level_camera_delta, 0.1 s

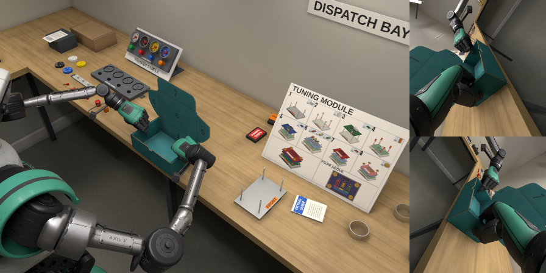R -81 952 909, 6 91 42, -70 -26 67, 0, tips 16 38 123, 16 58 124, 7 45 63, -10 43 56, -22 42 51. L -244 959 1062, 41 91 8, -71 26 65, 0, tips 14 -37 123, 17 -57 124, 7 -45 63, -10 -43 56, -22 -42 51. Base. Camera 1886, 0 68 73, 100 0 0

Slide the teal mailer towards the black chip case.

R521501524500500500500t502510497i501493497m500500500r500500500l501499500 L521501522500499500500t501491497i501510496m500500500r500500500l500500500 B500500500
